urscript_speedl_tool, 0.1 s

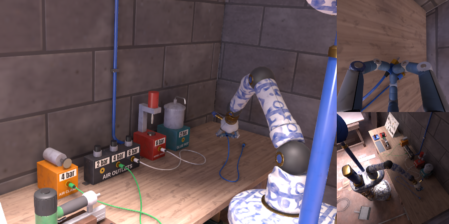R 341 621 1793, 5 74 68, 89 -34 31, 10, tips 0 -16 133, 7 4 129, -12 9 133. Base. Camera 693, 2 28 96, 100 -6 0

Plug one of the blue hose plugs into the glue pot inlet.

speedl(in_tool([-0.009, -0.118, -0.066, 0.31, 0.37, -0.50]), a=5)
rq_move(255)
set_thumb([0.000, 0.010, -0.006])
set_index([-0.010, -0.006, -0.006])
set_middle([0.010, -0.005, -0.010])
set_base([0.000, 0.000, 0.00])
